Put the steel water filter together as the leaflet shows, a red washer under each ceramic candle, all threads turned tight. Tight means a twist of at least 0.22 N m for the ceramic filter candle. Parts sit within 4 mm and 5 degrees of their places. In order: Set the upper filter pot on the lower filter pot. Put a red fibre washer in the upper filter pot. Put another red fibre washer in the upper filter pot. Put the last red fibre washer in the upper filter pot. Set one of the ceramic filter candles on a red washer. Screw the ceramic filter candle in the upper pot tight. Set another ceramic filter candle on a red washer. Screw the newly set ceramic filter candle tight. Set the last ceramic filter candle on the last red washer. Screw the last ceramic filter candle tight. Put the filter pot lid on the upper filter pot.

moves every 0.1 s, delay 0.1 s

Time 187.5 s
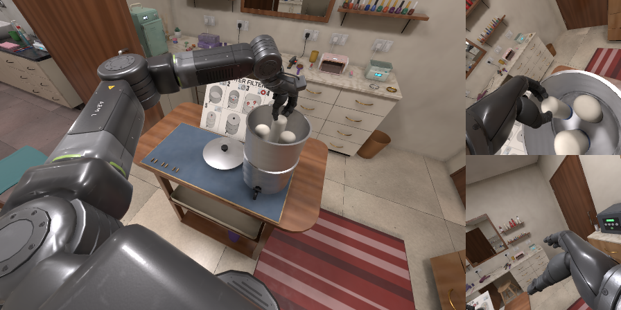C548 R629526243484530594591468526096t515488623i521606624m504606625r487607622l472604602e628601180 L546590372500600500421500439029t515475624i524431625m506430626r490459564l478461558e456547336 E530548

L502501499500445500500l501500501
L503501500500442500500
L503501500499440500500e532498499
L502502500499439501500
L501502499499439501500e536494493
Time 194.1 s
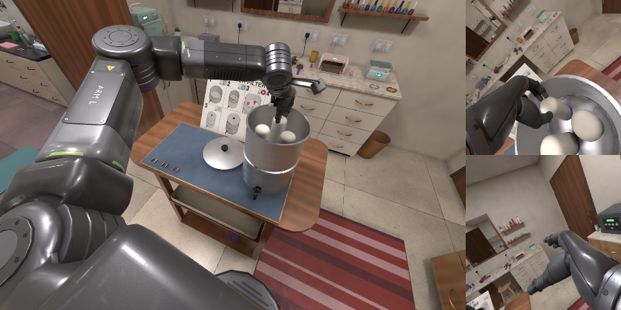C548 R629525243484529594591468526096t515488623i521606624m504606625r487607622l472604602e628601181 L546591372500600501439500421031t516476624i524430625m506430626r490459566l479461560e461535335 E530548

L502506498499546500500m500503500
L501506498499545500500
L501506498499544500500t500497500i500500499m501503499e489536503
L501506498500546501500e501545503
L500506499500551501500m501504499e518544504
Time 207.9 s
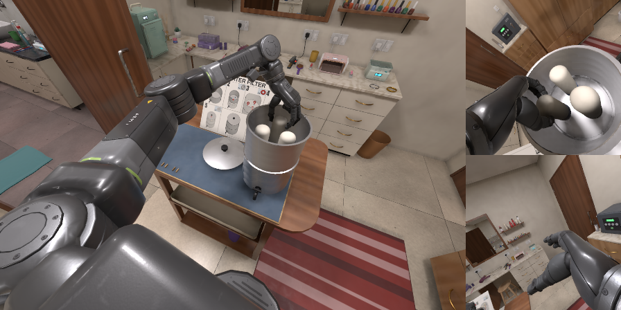C548 R629526243484530594591468526096t515488623i521606624m504606625r487607622l472604602e628601181 L547596371499600500415500553046t515486625i524425625m506425625r490457556l478458551e476557337 E530548

L500474499501500499500t500503500i500495500m500494500r500501501l500501501
L497470501502499499500r500503503l500500503
L485467509505497498500t500501500r500502506l501502505
L473468517507496497500r500500505l500501503
L461474524509495497500r500500503l501502505e454491501
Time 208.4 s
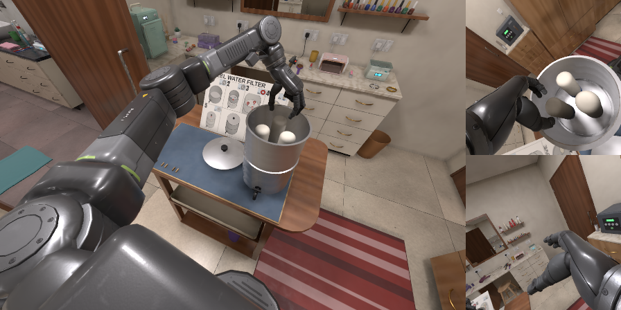C548 R629526243484530594591468526096t515488623i521606624m504606625r487607622l472604602e628601181 L545584373501600503414500551054t515488625i524419625m507419625r490460559l478459554e474552337 E530548

L456485526509495497500r500500502e452495500
L452497526508495497500r500500502e448503497
L452508523508495497500r500500502l500500502e448510495
L455521519508495497500r500500502e447516492
L458530515508496497500r500500502
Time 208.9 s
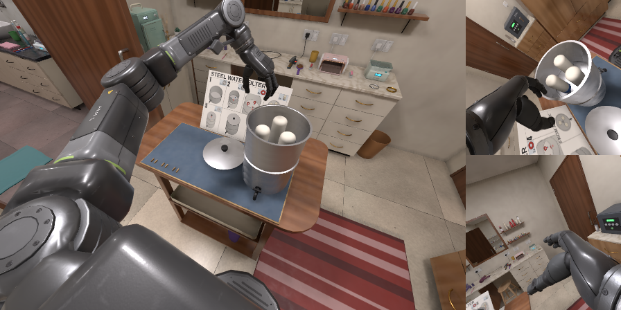C548 R629526243484530594591468526096t515488623i521606624m504606625r487607622l472604602e628601181 L523578386506598518410498543054t515488625i524419625m507419625r490459564l479461559e455550336 E530548

L462539510508496497500t500499500
L467545505507496497500
L473551501507495497500
L478552498507496497500
L482556496507496497500e465521480
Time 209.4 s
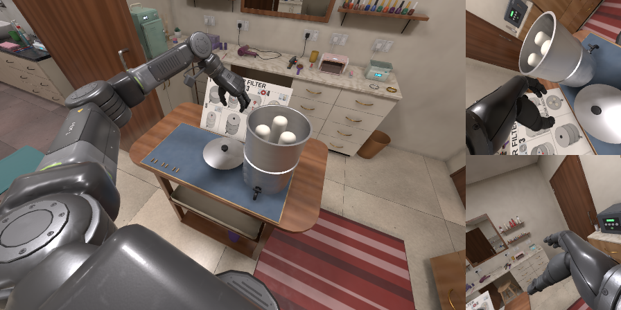C548 R630526243484530594591468526096t515488623i521606624m504606625r487607622l472604602e628602181 L505597392510595531407498536053t515487625i524419625m507419625r490459566l478461560e434560330 E530548

L486556494507496497500e470518481
L490557492506496497500e475517482
L493556492506497497500
L496552493506497497500
L498546493505497498500
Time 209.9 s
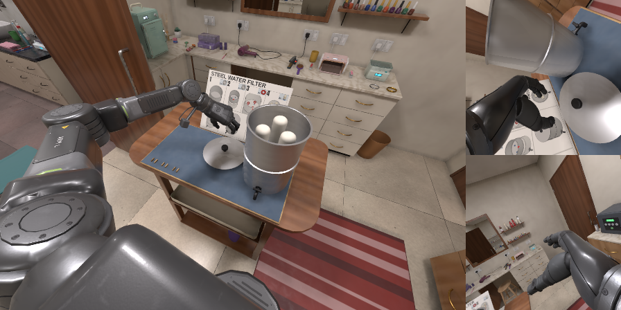C548 R630525243484530594591468526096t515488623i521606624m504606625r487607622l472604602e629601181 L498621390512590542405499530053t515487625i524419625m507419625r490459566l478461560e422568322 E530548

L500535495503498499500
L502523496502499499500
L503512498
hold
L503501498
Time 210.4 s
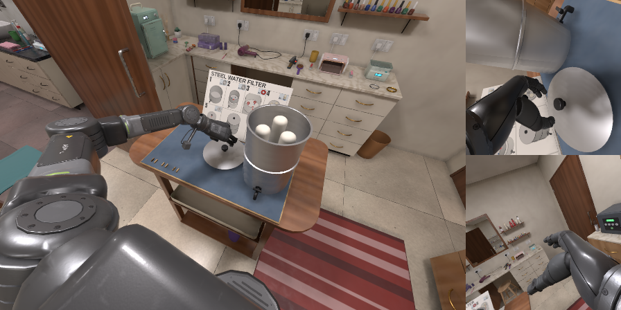C548 R630525243484530594591468526096t515488623i521606624m504606625r487607622l472604602e629601181 L496640389514586548404500527053t515487625i524419625m507419625r490459566l478461560e420574319 E530548

hold
hold
L503506498t500495500i499505500m500505500
L503512498
L502516498i500505500m500505500
L502515498t500497499i500501500
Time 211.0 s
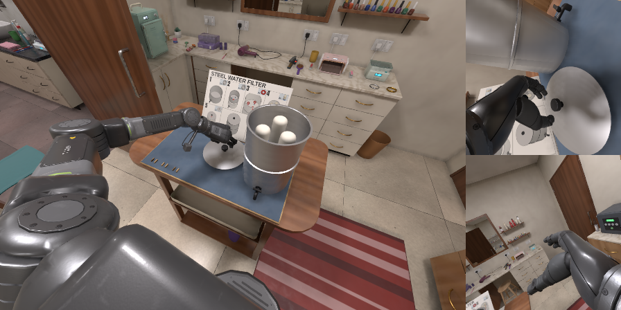C548 R630525243484530594591468526096t515488623i521606624m504606625r487607622l472604602e629601181 L497642389514587548404501527046t515484625i524423625m507422625r490459566l478461560e421575320 E530548

L502517498t500491499i500504500m500504499r500500499l501500498
L503517497t500498500i500501500m500501500r500500501l501500500
L502512498t499501500
Lr500500501l500500501
hold
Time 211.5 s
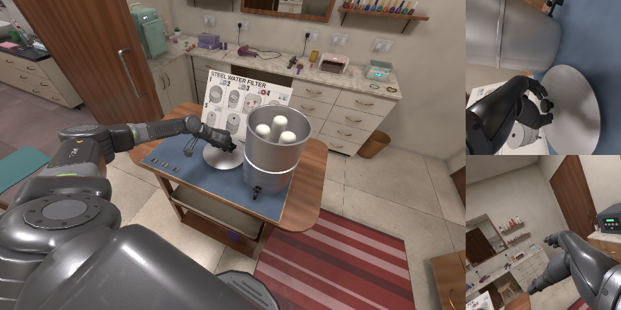C548 R630525243484530594591468526096t515488623i521606624m504606625r487607622l472604602e629601181 L496650389514586548404501527039t515480624i524425625m507426625r490459566l479461560e423579319 E530548

Lt500501500
hold
Lt500495500i500505500m500505500
hold
Lt500495500i500505500m500505500
Lt500496500i500505500m500505500
Lt500496500i500505500m500505500
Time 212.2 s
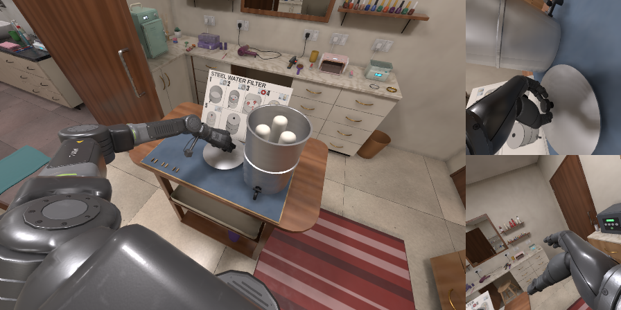C548 R630525243484530594591468526096t515488623i521606624m504606625r487607622l472604602e629601181 L496650389514586548404501527031t515476624i524430625m506431625r490459566l479461560e423579319 E530548

Lt500496500i500505500m500505500
Lt500499500i500501500m500501500
Lt501492498i499504499m500504498r500500499l500500499
Lt501484496i499507498m499507497r500500497l500500497
Lt502480494i499509497m499509496l501500497
Li499509497r500500497
Lt502480494i498511497m500511496r500500497l501499497
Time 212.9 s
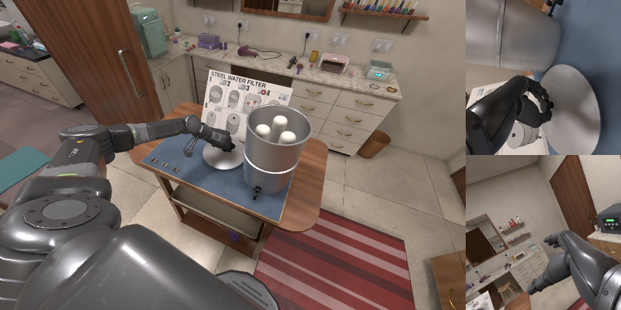C548 R630525243484530594591468526096t515488623i521606624m504606625r487607622l472604602e629601181 L496650389514586548404501527024t515473624i524434625m506434625r490460564l479461558e423579319 E530548

hold
Lr500500497
Lr500500497l500500498
hold
L502497498r499499497l500500498
L501491499
L499481500
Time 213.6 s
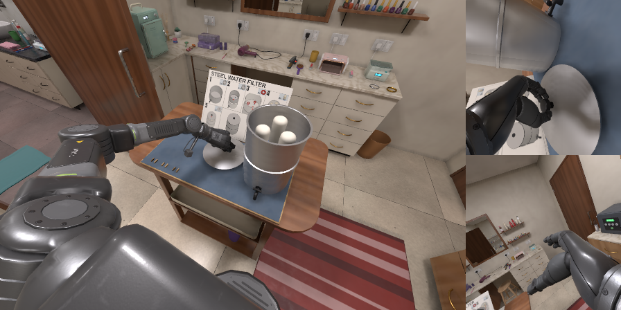C548 R630525243484530594591468526096t515488623i521606624m504606625r487607622l472604602e629601181 L496650389514587548404500527024t515473624i524434625m506434625r490459558l479460553e423579319 E530548

L497471502m500510496r500499499l500499499e491488498
L494460505500501501500
L493452507499502501500
L492447509499502501500t501480494r500499499l500499499
L493446509500502501500
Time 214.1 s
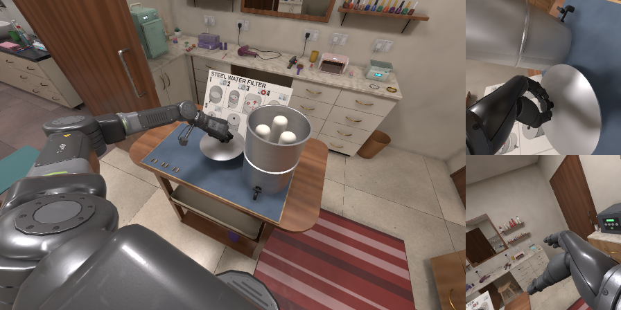C548 R630526243484530594591468526096t515488623i521606624m504606625r487607622l472604602e629601181 L493634391514587548404500528024t515473624i523434625m507435625r490458557l478459552e420572319 E530548

L495445509500502501500
L497445507500502501500
L499444506500502501500e501484504
L502444505500503501500
L506444502
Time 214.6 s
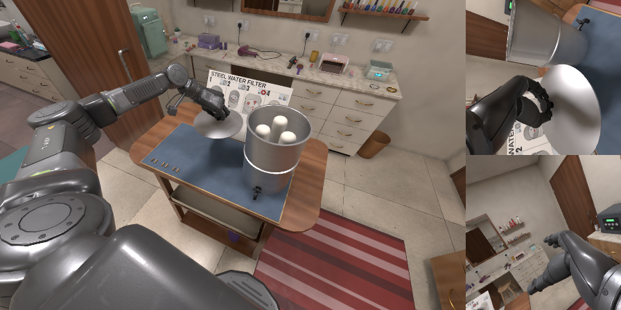C548 R630526243484530594591468526096t515488623i521606624m504606625r487607622l472604602e629601181 L490607396515586548405499531024t515473624i523434625m507435625r490458556l478458551e419564320 E530548

L511445498500503500500
L517447494500503501500
L523451489500503501500
L531457481499503500500e509488506
L537466475499503500500e507490504
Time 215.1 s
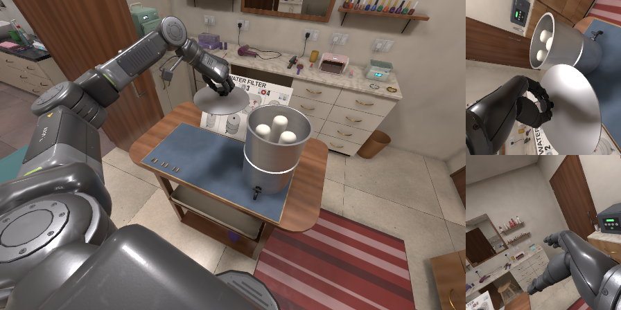C548 R630525243484530594591468526096t515488623i521606624m504606625r487607622l472604602e629601181 L496580395517586547407499536024t515473624i523434625m507435625r490458556l478458551e425557325 E530548

L541475470500503500500e505492503
L544485467500504500500
L545494465500504500500
L546500463499504500500
L545505463500504500500
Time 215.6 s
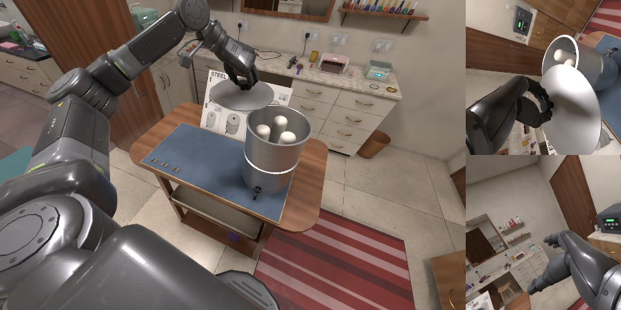C548 R630526243484530594591468526096t515488623i521606624m504606625r487607622l472604602e628601181 L515568381520587546409499542024t515473624i523434625m507435625r490458556l478458551e432552329 E530548

L544509463500504499500
L541511465499504499500e500507500
L536510468499503500500e500504500
L529507475500503500500e497504499
L522505481
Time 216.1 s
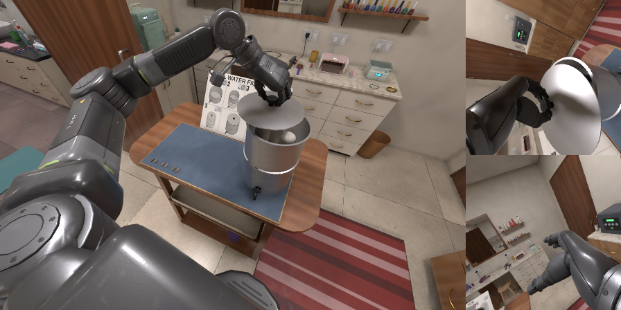C548 R629526243484530594591468526096t515488623i521606624m504606625r487607622l472604602e628601181 L536572364523587544412500547024t515473624i523434625m507435625r490458556l478458551e442553333 E530548

L513502489
L507501494
hold
hold
hold
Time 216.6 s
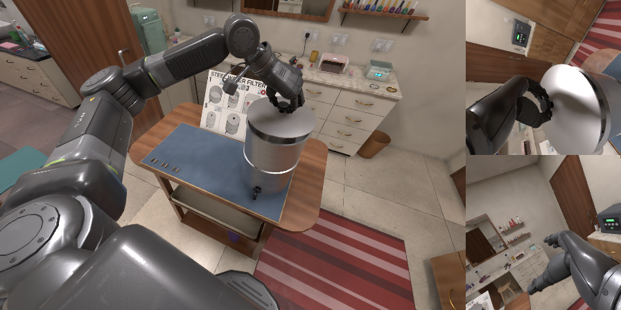C548 R629526243484530594591468526096t515488623i521606624m504606625r487607622l472604602e628601181 L542573360524587544413500548024t515473624i523434625m507435625r490458556l478458551e445553334 E530548

hold
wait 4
L502507499500501501500t500480494i499510497m499509497
L502512498
L502514498500500502500
L502510499
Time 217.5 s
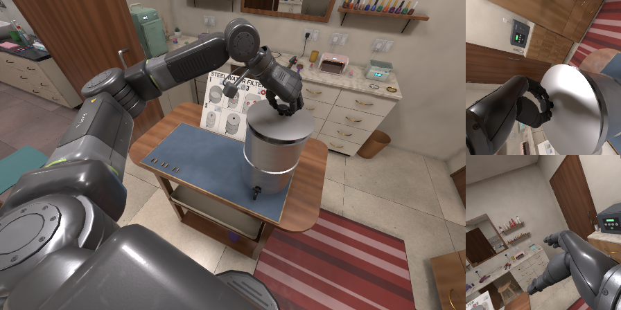C548 R629526243484530594591468526096t515488623i521606624m504606625r487607622l472604602e628601181 L542576359524587544413499549024t515473624i524434625m506434625r490458556l478458551e445554334 E530548

L502508499
L502508499
L501508499
L501507499
hold
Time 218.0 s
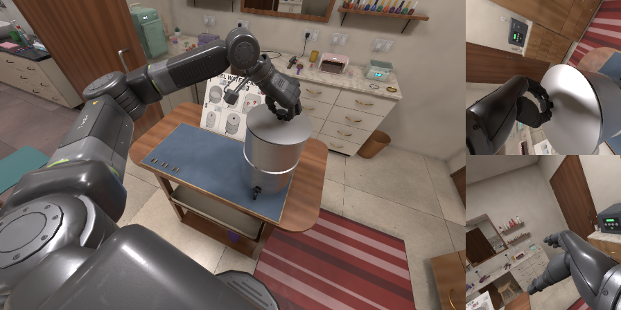C548 R629526243484530594591468526096t515488623i521606624m504606625r487607622l472604602e628601181 L542580360523587544413498549024t514473624i524434625m506434625r490458556l478458551e445556334 E530548

L502502498
L502502498500500500500
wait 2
L502502499t501485496i499507498m500507497
Lt500495499i500502499m500503499
Lt500501500i500499500m500499500
Lt500501500i500499500m500499500
Lt500501500i500498500m500498500
Lt500502500i500497500m500498500
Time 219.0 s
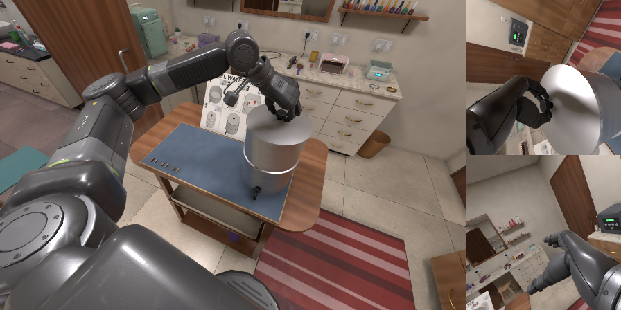C548 R629526243484530594591468526096t515488623i521606624m504606625r487607622l472604602e628601181 L542580360523587544413499549027t514475624i524433625m506433625r490458556l478458551e445556334 E530548

Lt500505500i500494500m500493500r500501501l500501501
Lt501506500i500494500r500503503
Lt501504500r500502506l501502505
Ll501501503
Ll501501506
Lr500500502
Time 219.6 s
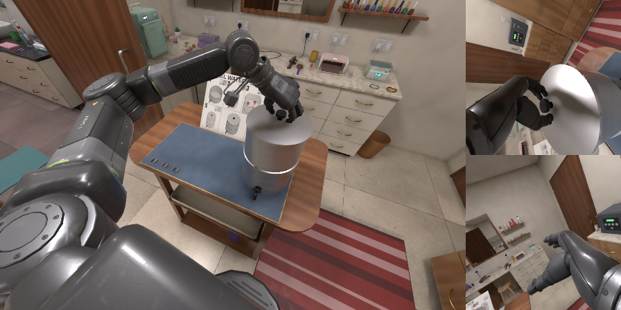C548 R629526243484530594591468526096t515488623i521606624m504606625r487607622l472604602e628601181 L542580359523587544413499549040t515481624i524426625m506426625r490460561l479460555e445556334 E530548

L501500499r500500502l500501504
L501495499r500500502l500500502
L501489499r500500502l500500501
L499480497r500500502
L494474495
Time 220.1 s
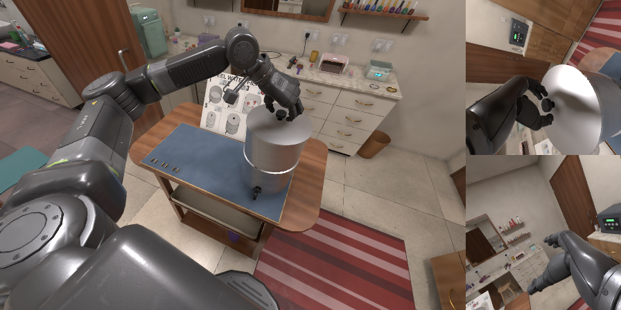C548 R629526243484530594591468526096t515488623i521606624m504606625r487607622l472604602e628601181 L542578360523587544413499549040t515481624i524426625m506426625r490460564l478461559e445555334 E530548

L479471487
L464473480e447493482
L453479474499501500500
L451483473
L455487474
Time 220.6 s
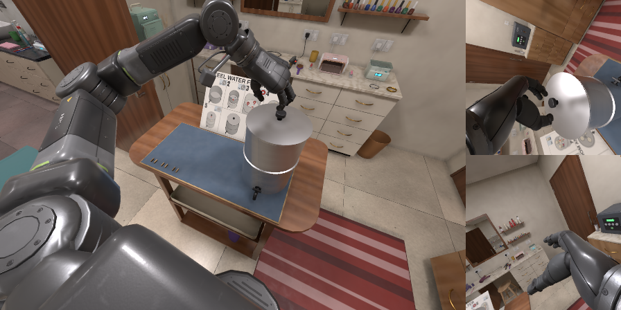C548 R629526243484530594591468526096t515488623i521606624m504606625r487607622l472604602e628601181 L528565353524587544413499549040t515481624i524426625m506426625r490460566l479461559e434550330 E530548

L461489477500500501500
L472492482
L483494488
L493497494
hold
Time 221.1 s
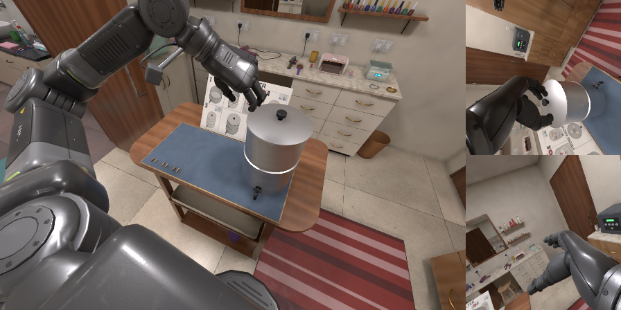C548 R630526243484529594591468526096t515488623i521606624m504606625r487607622l472604602e629601181 L511560343524586544413499549040t515481624i524426625m506426625r490460566l479461559e419550322 E530548

hold
hold
hold
hold
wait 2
L504502501
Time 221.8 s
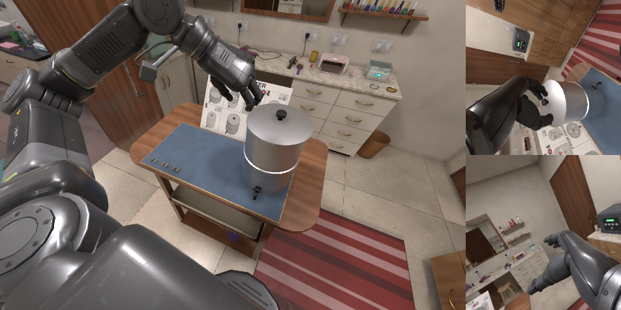C548 R630526243484530594591468526096t515488623i521606624m504606625r487607622l472604602e629601181 L509559342524587544413499549040t515481624i524426625m506426625r490460566l479461559e418550321 E530548

hold
hold
hold
hold
hold
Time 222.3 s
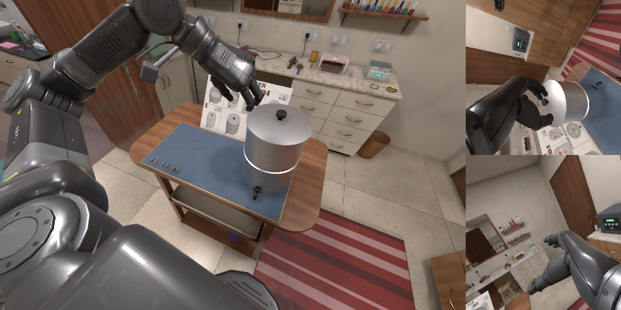C548 R630526243484530594591468526096t515488623i521606624m504606625r487607622l472604602e629601181 L510559343524587544413499549040t515481624i524426625m506426625r490460566l479461559e418550321 E530548

hold
hold
hold
hold
hold
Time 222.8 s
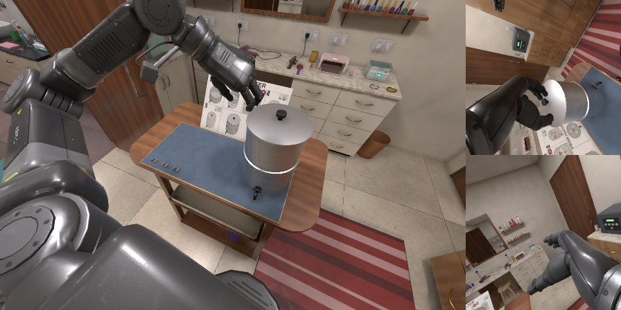C548 R630526243484530594591468526096t515488623i521606624m504606625r487607622l472604602e629601181 L510559342524587544413499549040t515481624i524426625m506426625r490460566l479461559e418550321 E530548

done
